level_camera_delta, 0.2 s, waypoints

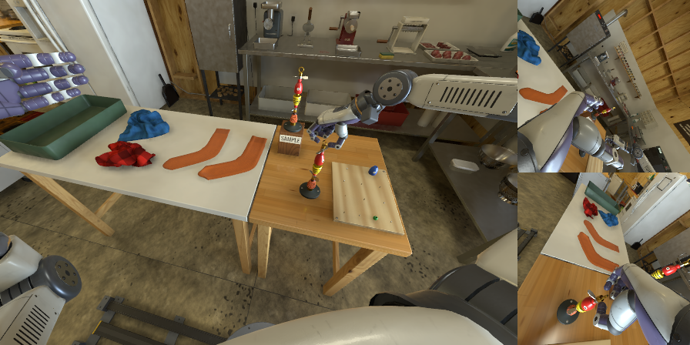R 198 364 458, -1 100 0, -82 -1 57, 13, tips 17 27 106, 18 67 108, 7 43 74, -10 41 66, -22 39 59. L -293 87 283, 97 -7 23, 22 -20 -96, 96, tips 15 12 123, 21 -106 124, 4 -106 125, -13 -107 122, -28 -104 102. Camera 1387, 0 73 69, 100 0 0

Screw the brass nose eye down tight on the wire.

R502479500499501500512t499492500i498507499m500500499r500500499l500500500 L500500500
